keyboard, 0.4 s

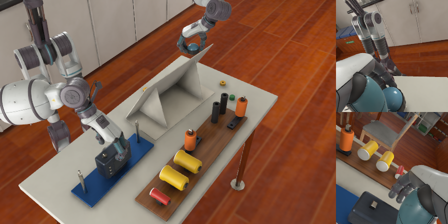R -210 937 775, -6 100 7, 80 9 -60, 71, tips 21 12 153, 33 103 154, 9 103 154. L 118 901 1360, 9 99 12, 99 -8 -8, 51, tips 22 -22 153, 34 -92 155, 9 -93 154. Base. Camera 1080, 0 70 71, 100 0 0

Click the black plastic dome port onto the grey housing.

R> d1 r24 k1 l1 z12 thumb 0 -2 0 index 0 2 0 middle 0 2 0 L> a65 f5 s65 k10 q4 l6 x15
